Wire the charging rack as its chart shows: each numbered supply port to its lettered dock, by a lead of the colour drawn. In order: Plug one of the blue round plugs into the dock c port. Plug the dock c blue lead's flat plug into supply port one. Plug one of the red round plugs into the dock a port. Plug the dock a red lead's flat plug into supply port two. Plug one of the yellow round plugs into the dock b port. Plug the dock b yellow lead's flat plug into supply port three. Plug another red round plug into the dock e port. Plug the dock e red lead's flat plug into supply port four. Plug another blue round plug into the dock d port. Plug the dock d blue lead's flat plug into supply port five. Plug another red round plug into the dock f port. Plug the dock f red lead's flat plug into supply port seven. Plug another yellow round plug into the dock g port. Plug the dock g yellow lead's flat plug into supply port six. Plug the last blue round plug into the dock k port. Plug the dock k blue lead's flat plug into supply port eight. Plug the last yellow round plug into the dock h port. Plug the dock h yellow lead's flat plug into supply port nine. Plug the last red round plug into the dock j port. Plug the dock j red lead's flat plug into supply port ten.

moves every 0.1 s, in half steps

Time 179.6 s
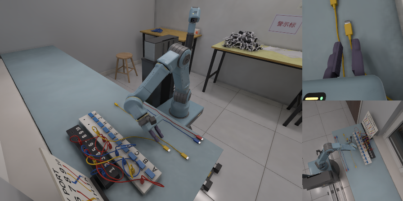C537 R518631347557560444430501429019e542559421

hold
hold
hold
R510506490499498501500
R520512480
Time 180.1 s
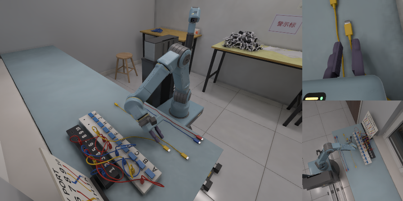C537 R518631347557560444430500428019e542559421

R525518474500496500500
R525518474
R518518481
R511518491
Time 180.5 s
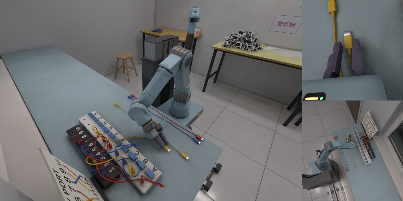C537 R523635341558560445432500427019e543561417

R506516494
R504512496
hold
hold
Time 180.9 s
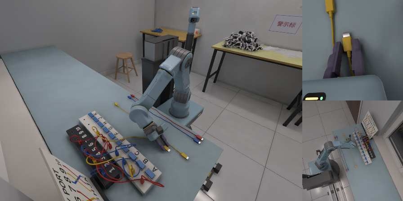C537 R524637341558560445432500427019e543562416

R501504499500500500481
hold
hold
hold
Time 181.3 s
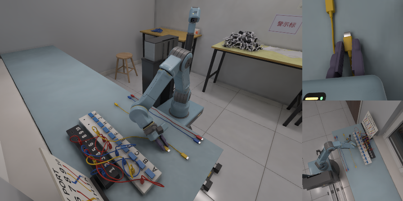C537 R524637341558560445432500427015e543562416

hold
hold
R503502497
R503494497
R501482499500498503500
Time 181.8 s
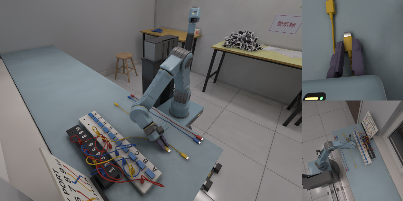C537 R525636340558560445432500427015e543562416

R494464500499496504500
R487456502500494508500
R480450500500488517500
R473446499499482524500
